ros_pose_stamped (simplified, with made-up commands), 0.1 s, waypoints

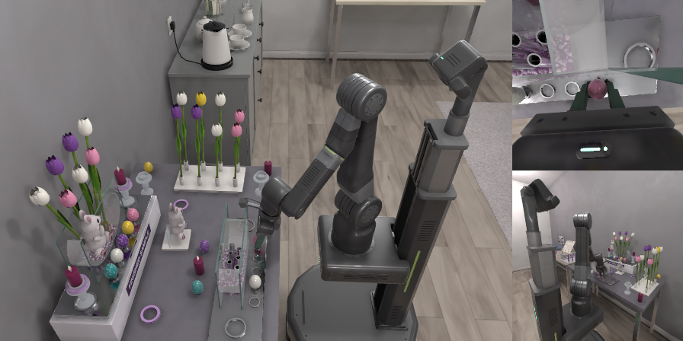R 389 106 45, 26 0 -97, -1 -100 0, 34. Base. Camera 329 1035 1123, 5 -77 -64, -100 -6 -1
pose: {position: {x: 0.3890, y: 0.1059, z: 0.0452}, orientation: {x: 0.991, y: -0.004, z: 0.131, w: 0.002}}
gripper: {position: 0.0342}
base: {forward: 0.0000, left: 0.0000, turn_left: 0.000}

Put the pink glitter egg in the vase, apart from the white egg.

pose: {position: {x: 0.3891, y: 0.1059, z: 0.0450}, orientation: {x: 0.991, y: -0.005, z: 0.132, w: 0.002}}
gripper: {position: 0.0432}
base: {forward: 0.0001, left: 0.0002, turn_left: 0.000}
